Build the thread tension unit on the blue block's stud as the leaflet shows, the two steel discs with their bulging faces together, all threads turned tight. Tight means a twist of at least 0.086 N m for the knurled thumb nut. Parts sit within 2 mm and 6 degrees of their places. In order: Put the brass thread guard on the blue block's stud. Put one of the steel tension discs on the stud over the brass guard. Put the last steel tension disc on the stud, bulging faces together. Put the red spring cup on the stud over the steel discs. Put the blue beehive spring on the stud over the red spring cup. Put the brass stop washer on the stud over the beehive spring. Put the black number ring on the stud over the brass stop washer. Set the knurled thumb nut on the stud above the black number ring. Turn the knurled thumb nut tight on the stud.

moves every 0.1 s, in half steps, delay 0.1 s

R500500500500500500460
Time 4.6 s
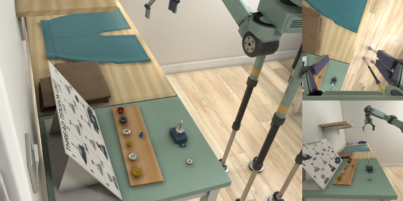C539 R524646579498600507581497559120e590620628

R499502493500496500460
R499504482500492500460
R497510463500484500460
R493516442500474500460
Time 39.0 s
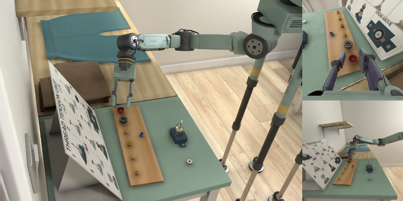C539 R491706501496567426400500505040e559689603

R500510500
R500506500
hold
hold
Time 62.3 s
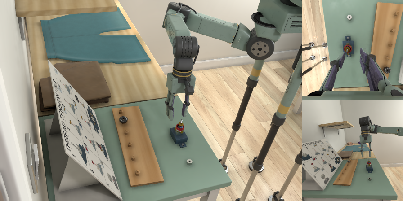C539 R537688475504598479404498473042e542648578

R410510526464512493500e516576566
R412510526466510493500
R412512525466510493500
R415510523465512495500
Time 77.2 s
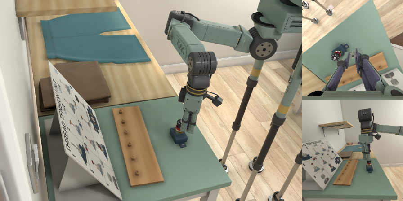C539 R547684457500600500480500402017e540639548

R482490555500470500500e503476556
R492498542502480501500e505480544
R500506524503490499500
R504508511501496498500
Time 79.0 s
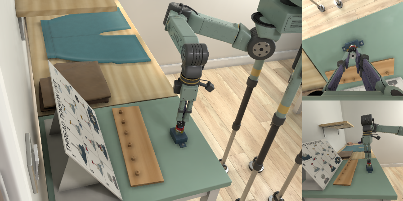C539 R546690473500600500499500400017e540640562

R500510500
R500506500
R500504500
R500504500500506500500
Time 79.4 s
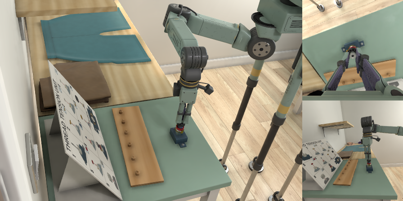C539 R546692472500600500499500400017e540641562

R502502501500542500500
R502502501500584500500
R502502501500606500500
R502502501500612500500
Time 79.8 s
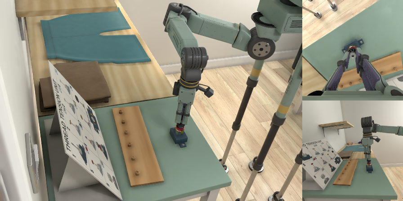C539 R546692472500600500462500408017e540638563

R500502500500610500500
R500502500501612498500
R500502500501612498500
R500502500500610500500
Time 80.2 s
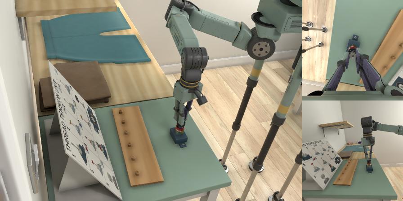C539 R546692472500600500408500461017e542632563

R500502500500612500500
R500502500500610500500
R500502500500612500500e503492499
R500502500500612500500e498506499
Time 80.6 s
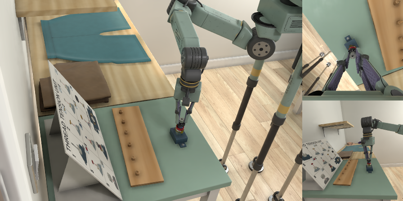C539 R546692472500600500407500537017e543627563

R500502500500614500500
R500502500500612500500e500498500
R500502500500612500500e497506497
R500502500501610498500
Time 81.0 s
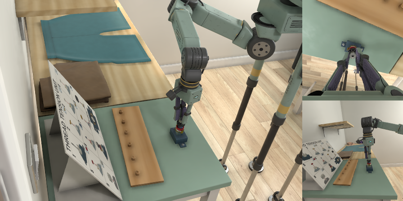C539 R546692472500600500461500592017e543628563

R500502500501612498500e497508501
R500502500500610500500e497508501
R500502500500612500500
R500502500500610500500
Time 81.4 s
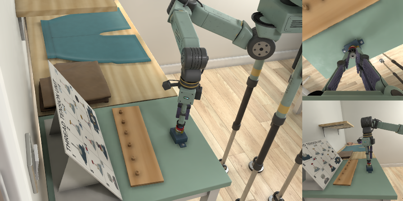C539 R546692472500600500537500593017e543627562

R502502501500612500500e508478501
R502502501500606500500e499502502
R502502501500570500500
hold
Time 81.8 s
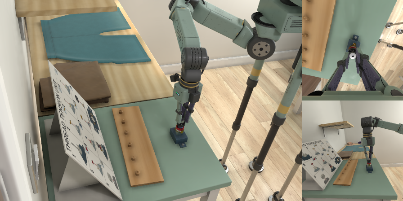C539 R546692472500600500590500543017e544625562

hold
hold
R502502501500500500510
R502502501500500500509
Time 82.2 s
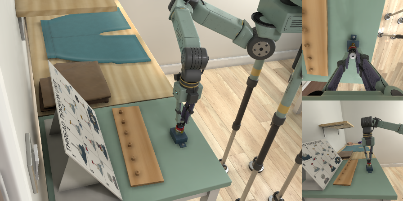C539 R546692472500600500593500538017e544625562

hold
hold
R498500499500474500500
R498500499500430500500
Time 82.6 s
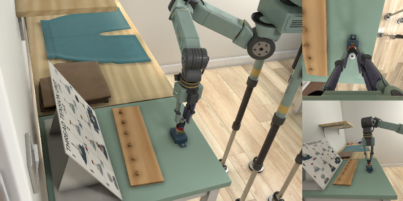C539 R546693472500600500592500539026e544626563

R500500500500396500500e488536501
R500500500500386500500
R500500500500384500500
R500500500500384500500
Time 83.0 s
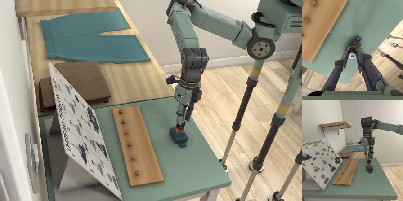C539 R546693472500600500545500589026e542632563

R501500498500382500500
R500500500502382501500
R500500500500382500500e493530497
R502500501500384500500
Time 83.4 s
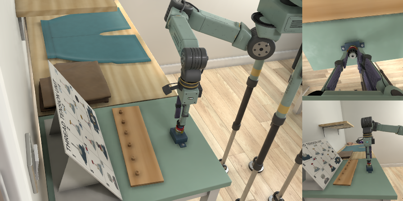C539 R546693472500600500465500594026e540638562

R500500500500386500500
R500500500500382500500
R500500500500380500500
R500500500500382500500
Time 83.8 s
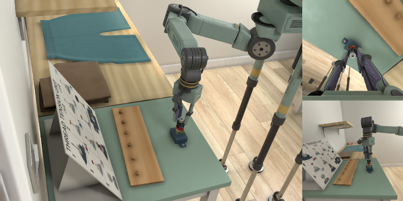C539 R546693472500600500408500539026e540642562

R503500499500382500500
R500500500500384500500e496524494
R499500502500384500500
R500500500499386502500e502488501
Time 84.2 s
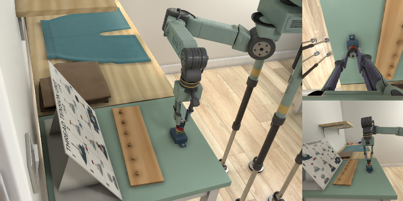C539 R546692472501600500409501458026e539647561

R500500500499384502500
R499500502500384500500
R499502502501382498500
R500500500500382500500e500502500
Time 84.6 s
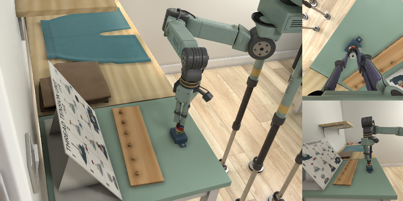C539 R546693473500600500468500405026e539646561

R501498498499382502500e503482499
R500498500500382500500
R498500499500384500500
R498502499500382500500
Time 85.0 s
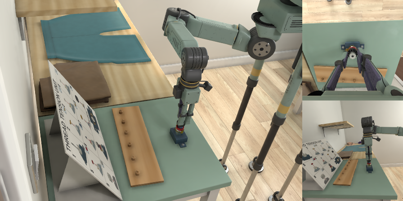C539 R546692472500600500548500412026e539646561

R500500500499384502500
R502498501500384500500
R500500500502410501500
R498500499502452501500
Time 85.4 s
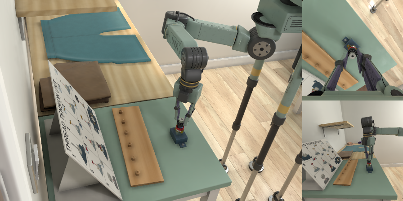C539 R546692472500600500596500474026e539648561

hold
R500500500500498500500
R500500500500500500486
hold
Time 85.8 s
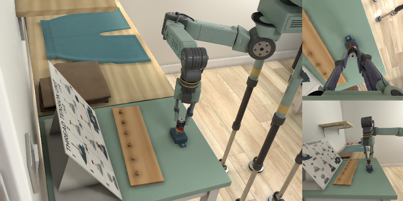C539 R546692472500600500599500486026e539648560

hold
hold
hold
R500500500500500500492
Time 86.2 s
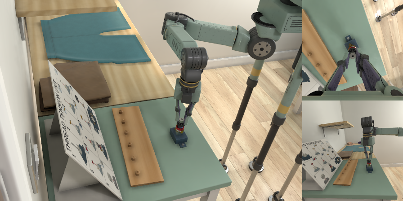C539 R546692472500600500599500486017e539648560

R500500500500524500500
R500500500500568500500
R502500501500604500500
R502500501500616500500
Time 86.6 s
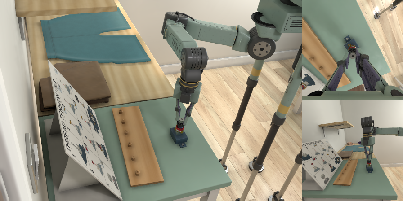C539 R546692472500600500590500457017e539647561

R502500501500618500500
R500500500500618500500
R500500500500616500500
R500500500500616500500
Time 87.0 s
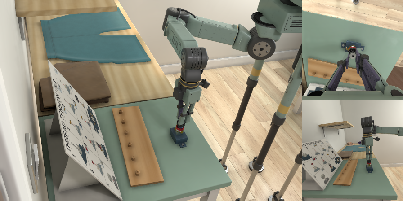C539 R546692472500600500530500405017e539642562

R500500500500618500500
R502500501500618500500
R500500500500620500500e504484502
R500500500500618500500
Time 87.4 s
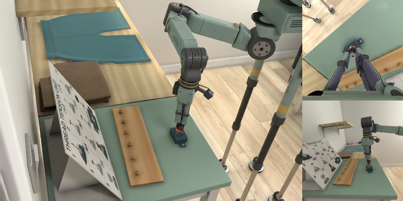C539 R546692472500600500450500413017e540638562

R500500500500618500500
R500500500500616500500
R500500500500618500500
R500500500500616500500
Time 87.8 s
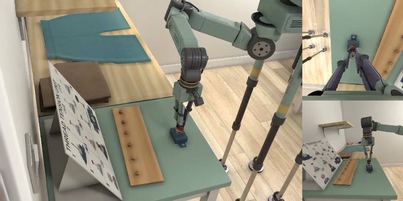C539 R546692472500600500402500478017e542633563

R500500500500616500500
R500500500500616500500
R500500500500616500500e505482498
R500500500500620500500e500500500
